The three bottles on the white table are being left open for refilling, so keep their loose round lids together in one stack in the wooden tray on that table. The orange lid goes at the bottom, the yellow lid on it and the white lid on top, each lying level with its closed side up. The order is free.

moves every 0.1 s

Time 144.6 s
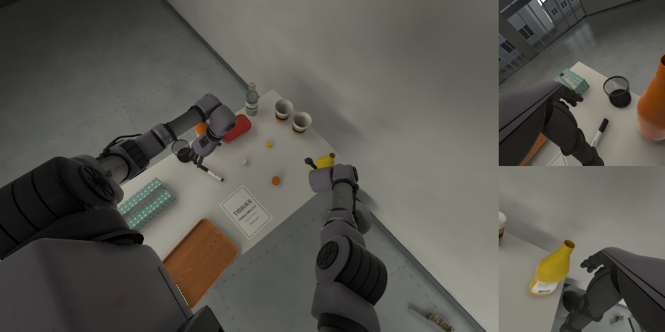C569 R579707320502600507590495543096t515488623i526605624m505606625r484606622l460602603e544606244 L456706348503600509589493545096t515512623i526395624m505394625r484394622l460398603e418636308 E552569

hold
B499497503
B496489510
B491478520
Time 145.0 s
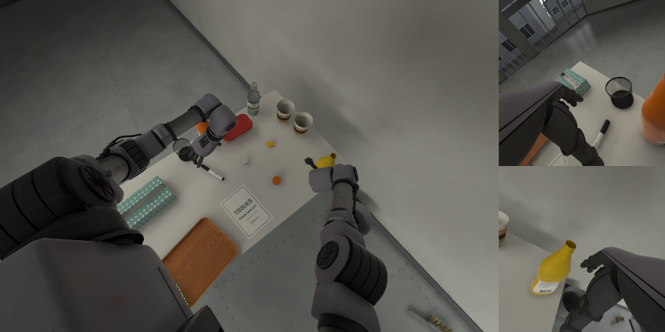C569 R579707320502600507590495543096t515488623i526605624m505606625r484606622l460602603e544606244 L456705349503600509589493545096t515512623i526395624m505394625r484394622l460398603e419636310 E552569

B487467530
B484458538
B481450546
B479445550
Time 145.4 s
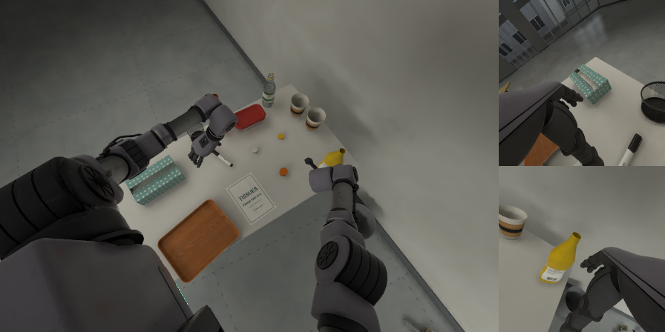C569 R579707320502600507590495543096t515488623i526605624m505606625r484606622l460602603e544606245 L456706349503600509589493545096t515512623i526395624m505394625r484394622l460398603e419636312 E552569

B478440554
B478438556
B477437557
B478442553
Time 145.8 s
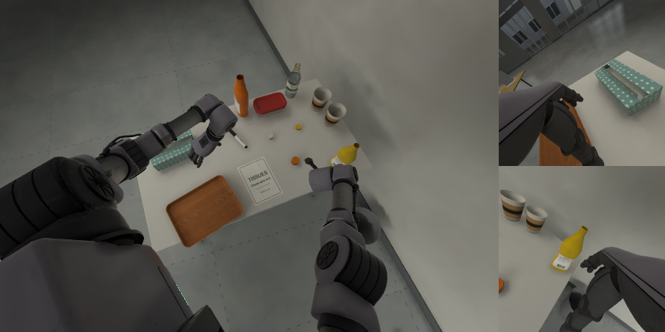C569 R579707320502600506590495543096t515488623i526605624m505606625r484606622l460602603e544606245 L456706348503600509589493545096t515512623i526395624m505394625r484394622l460398603e419636313 E552569

B480446549
B483452543
B485459537
B488470528
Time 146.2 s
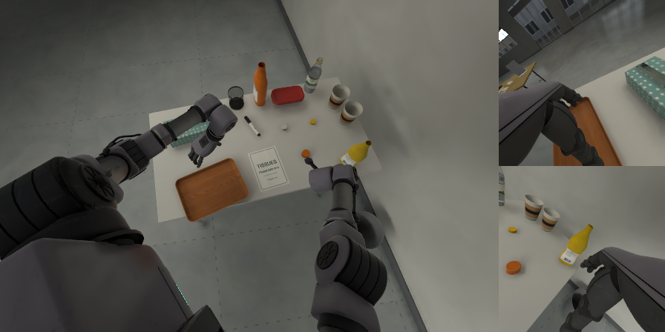C569 R580707319502600506590495543096t515488623i526605624m505606625r484606622l460602603e544606245 L456706348503600509589493545096t515512623i526395624m505394625r484394622l460398603e419636311 E552569

B492480519
B497491509
B499497504
B499498506
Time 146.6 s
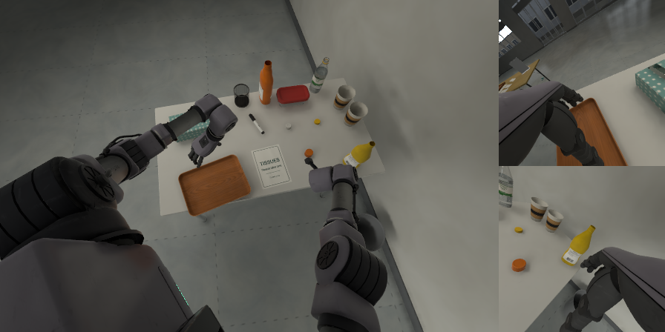C569 R580707320502600507590495543096t515488623i526605624m505606625r484606622l460602603e544606243 L456706349503600509589493545096t515512623i526395624m505394625r484394622l460398603e418636308 E552569

B498495512
B498491518
B497488524
B496486529
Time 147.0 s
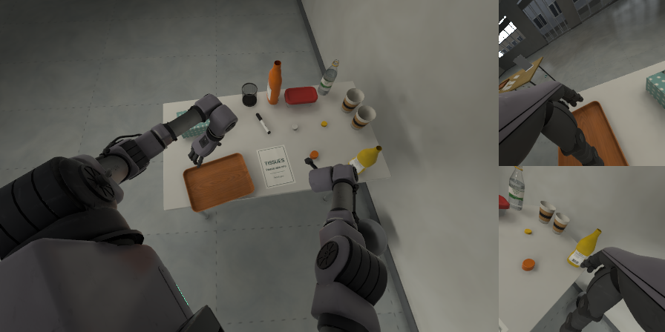C569 R580707320502600507590495543096t515488623i526605624m505606625r484606622l460602603e544606243 L456706348503600509589493545096t515512623i526395624m505394625r484394622l460398603e419636309 E552569

B496483534
B495481539
B495478544
B494476549
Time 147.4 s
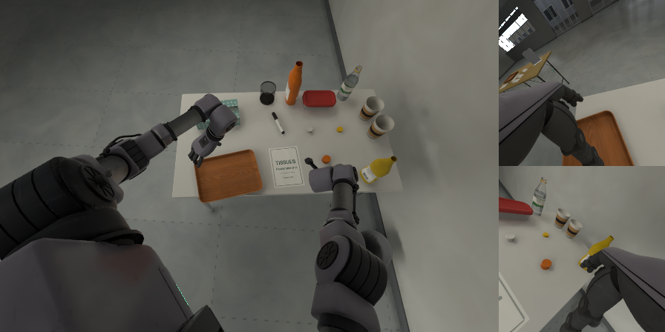C569 R579707320502600507590495543096t515488623i526605624m505606625r484606622l460602603e544606243 L456706349503600509589493545096t515512623i526395624m505394625r484394622l460398603e420636310 E552569

B494474554
B494472558
B494470563
B493468566
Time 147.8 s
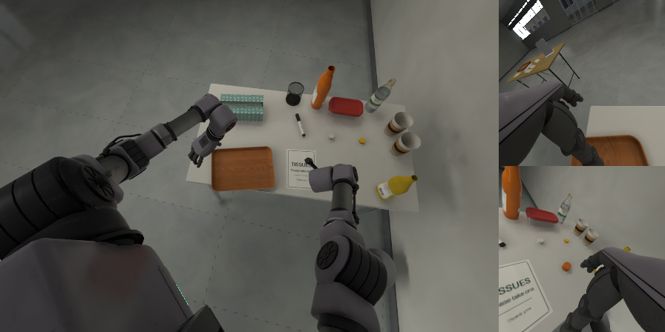C569 R580707320502600507590495543096t515488623i526605624m505606625r484606622l460602603e544606243 L456706348503600509589493545096t515512623i526395624m505394625r484394622l460398603e420636311 E552569

B492466571
B492464574
B493462577
B493461579
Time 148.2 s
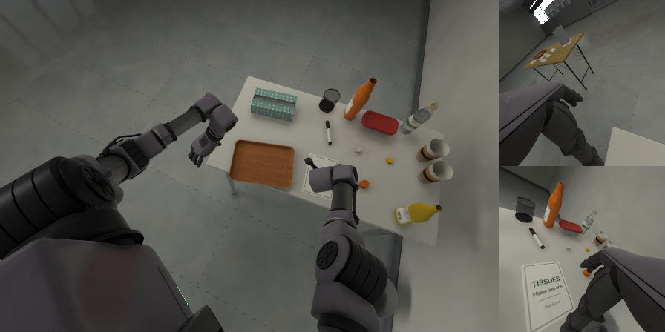C569 R579707320502600506590495543096t515488623i526605624m505606625r484606622l460602603e544606243 L456706349503600509589493545096t515512623i526395624m505394625r484394622l460398603e420636312 E552569

B492461582
B492461582
B492459584
B492458587
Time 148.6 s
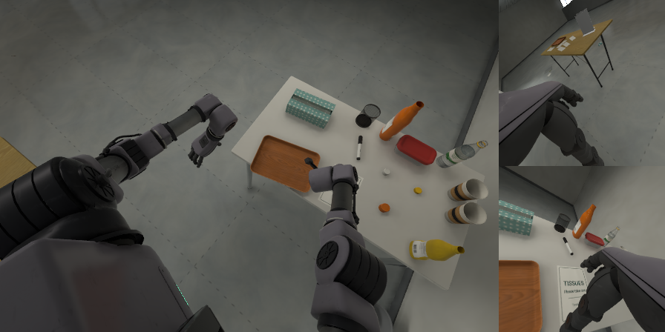C569 R579707320502600507590495543096t515488623i526605624m505606625r484606622l460602603e544606243 L456706349503600509589493545096t515512623i526395624m505394625r484394622l460398603e421636312 E552569

B491457587
B491458585
B492458586
B492458588
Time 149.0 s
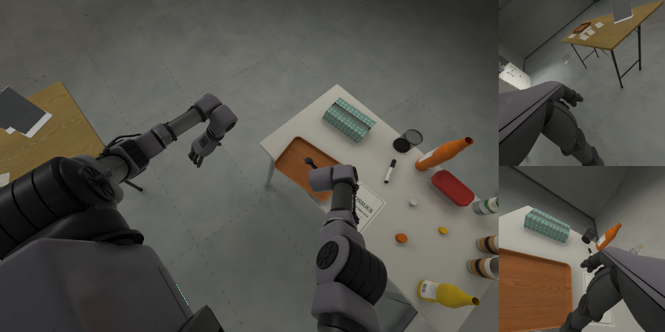C569 R579707320502600506590495543096t515488623i526605624m505606625r484606622l460602603e544606243 L456706348503600509589493545096t515512623i526395624m505394625r484394622l460398603e421635312 E552569

B492459585
B492459584
B492460581
B492462580
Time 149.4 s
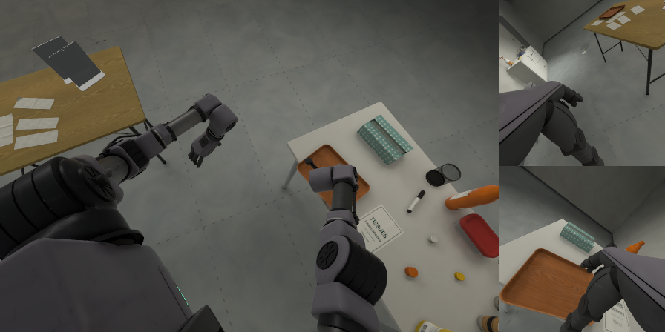C569 R580707320502600506590495543096t515488623i526605624m505606625r484606622l460602603e544606243 L456706349503600509589493545096t515512623i526395624m505394625r484394622l460398603e420636312 E552569

B492461581
B493463577
B493464575
B493466570
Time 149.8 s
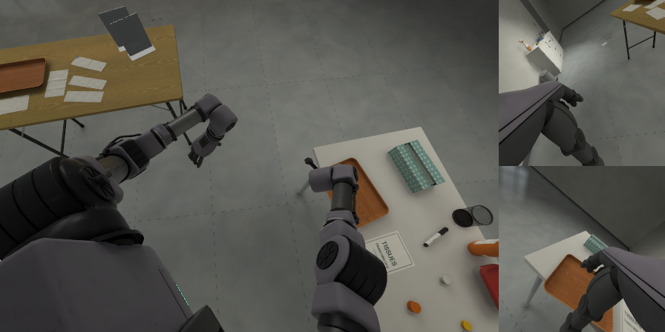C569 R579707320502600506590495543096t515488623i526605624m505606625r484606622l460602603e544606243 L456706348503600509589493545096t515512623i526395624m505394625r484394622l460398603e420636311 E552569

B493467567
B493469564
B493472558
B494474554
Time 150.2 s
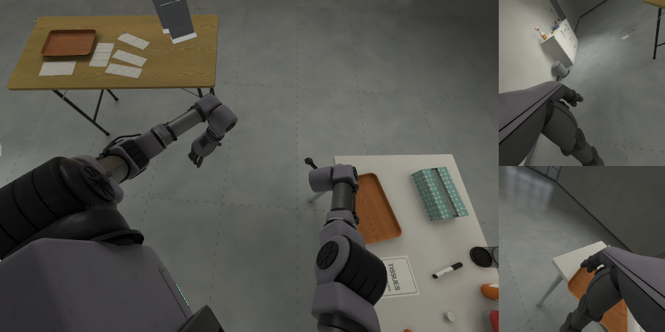C569 R579707320502600507590495543096t515488623i526605624m505606625r484606622l460602603e544606243 L456706348503600509589493545096t515512623i526395624m505394625r484394622l460398603e420636310 E552569

B494476550
B495478547
B495480541
B496482536
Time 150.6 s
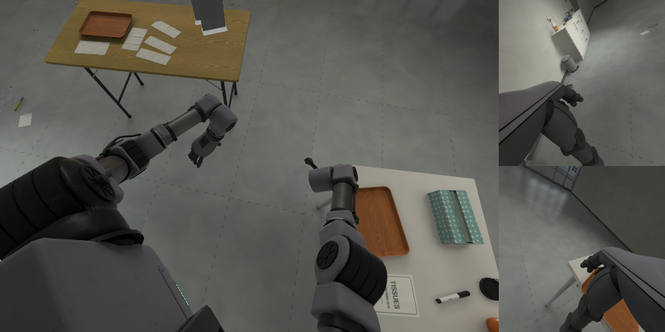C569 R579707320502600507590495543096t515488623i526605624m505606625r484606622l460602603e544606243 L456706348503600509589493545096t515512623i526395624m505394625r484394622l460398603e419636310 E552569

B496486530
B497488525
B498491519
B498493514
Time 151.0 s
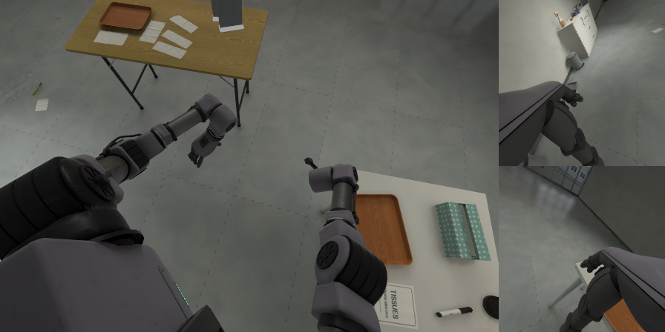C569 R579707320502600507590495543096t515488623i526605624m505606625r484606622l460602603e544606243 L456706348503600509589493545096t515512623i526395624m505394625r484394622l460398603e419636309 E552569

B499496508
hold
hold
hold
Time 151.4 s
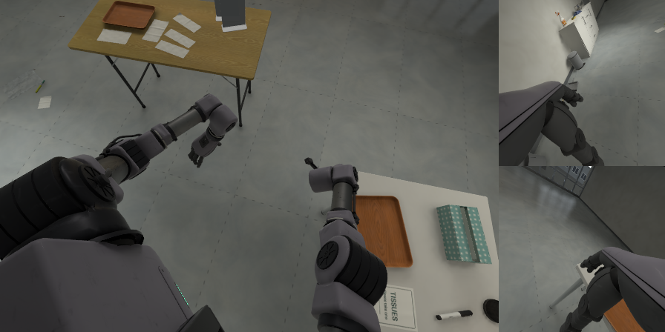C569 R579707320502600507590495543096t515488623i526605624m505606625r484606622l460602603e544606243 L456706349503600509589493545096t515512623i526395624m505394625r484394622l460398603e418636308 E552569

hold
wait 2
E492499
E473497
E446495
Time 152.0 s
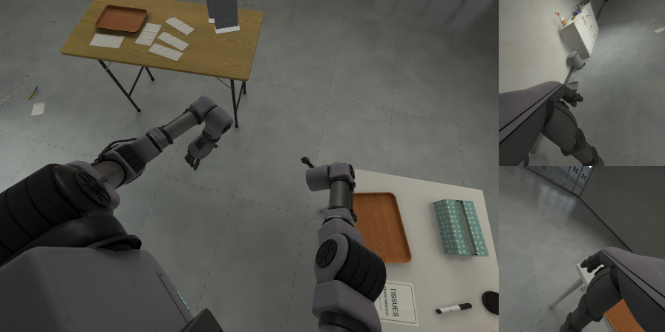C568 R575707324502600507588495548096t515488623i526605624m505606625r484606622l460602603e544606246 L450706346502600509586493550096t515512623i526395624m505394625r484394622l460398603e414636303 E549568

E416492
E388489
E365487
E347485
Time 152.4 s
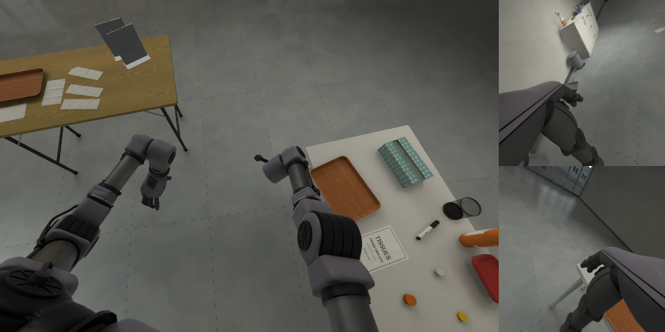C566 R526708347498600507556495583096t515488623i526605624m505606625r484606622l460602603e535607264 L406706309498600509553493584096t515512623i526395624m505394625r484394622l460398603e394636255 E522566

E334484
E330483
E332483
E342484
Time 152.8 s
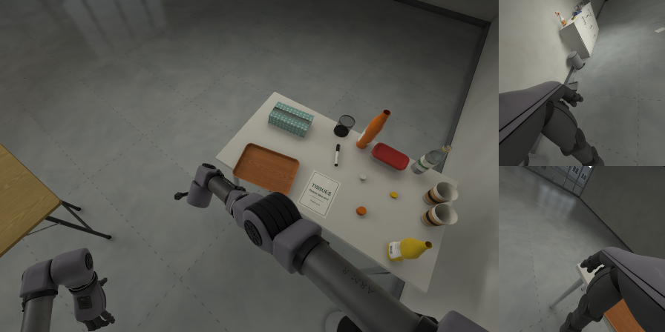C562 R455709340495600505496495600096t515488623i526605624m505606625r484606622l460602603e512608278 L381707237493600506493493600096t515512623i526395624m505394625r484394622l460398603e403637187 E485562

E359486
E381488
E408491
E440494
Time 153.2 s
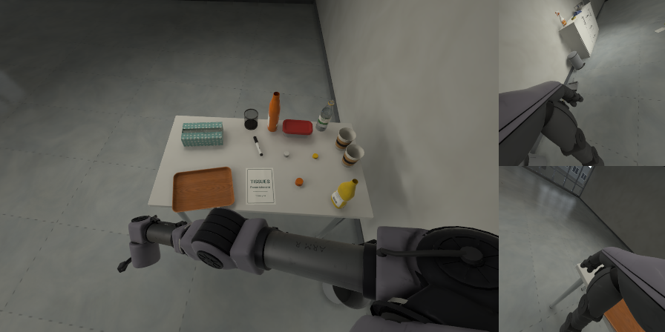C559 R404710295493600501441495580096t515488623i526605624m505606625r484606622l460602603e486609275 L400708169491600501439493579096t515512623i526395624m505394625r484394622l460398603e447638139 E451559

hold
hold
hold
hold
hold
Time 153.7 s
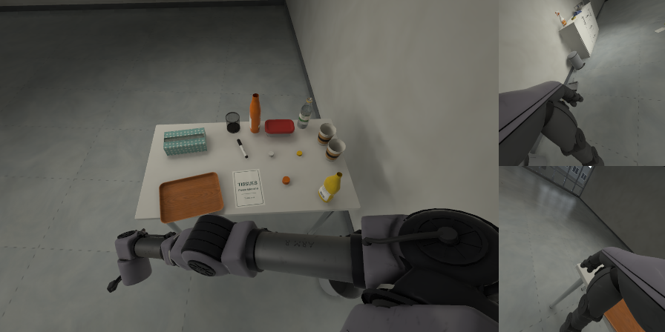C558 R400710288493600500435495576096t515488623i526605624m505606625r484606622l460602603e483609274 L405708162491600500433493574096t515512623i526395624m505394625r484394622l460398603e454638136 E447558

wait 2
Rm500499500
Rm500485500r501492501l500499501
Rm500453485r503462496l504480506
Rm500444465r505437470l511449498
Ri500499500m500457453r504446450l512438471
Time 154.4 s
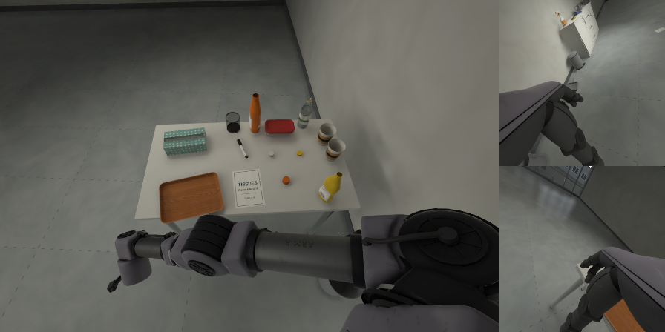C558 R400710288493600500435495576081t515488623i526605624m505562611r487567617l465579609e483609274 L405708162491600500433493574096t515512623i526395624m505394625r484394622l460398603e454638136 E447558

Rm500481463r502472454l508458452
Rr500494475l503484461
Rr500499492
Rr500500495l500500495
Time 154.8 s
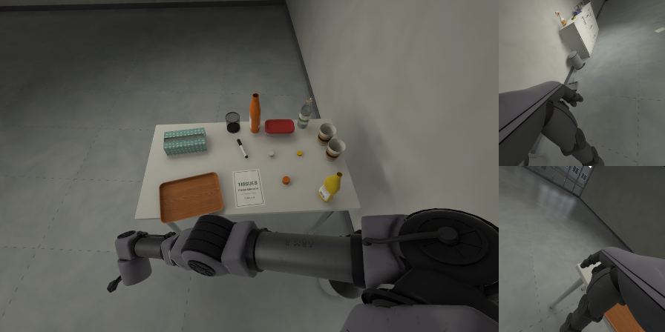C558 R400710288493600500435495576071t515488623i526604624m505543575r489539571l473536563e483609274 L405708162491600500433493574096t515512623i526395624m505394625r484394622l460398603e454638136 E447558

R500500501r500501496l500501497
R498499505500501502500r500501497
R495497513501501505500
R491495522502502509500
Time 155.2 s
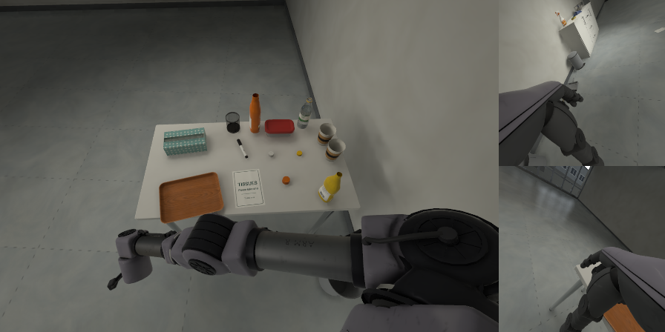C558 R399709290490599501436493576071t515488623i526604624m505543575r489540566l473537560e483609275 L405708162491600500433493574096t515512623i526395624m505394625r484394622l460398603e454638136 E447558

R488492531503502512500
R487490538503502515500
R486486545503502518500
R488483551503501520500
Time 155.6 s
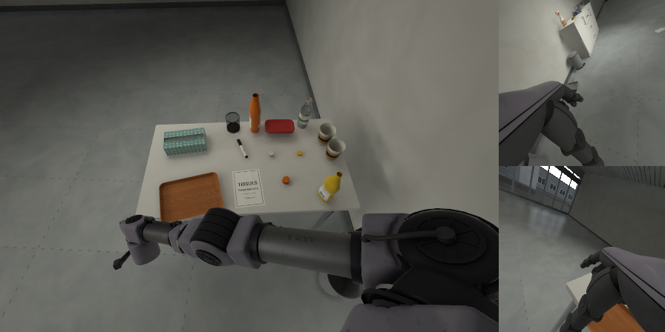C558 R393705306469595505442476578071t515488623i526604624m505543575r489540566l473537560e486613280 L405708162491600501433493574096t515512623i526395624m505394625r484394622l460398603e454638136 E447558

R491480553502498521500
R494478554501496521500
R499476554500493520500e518515520
R508479551498491516500e519514521
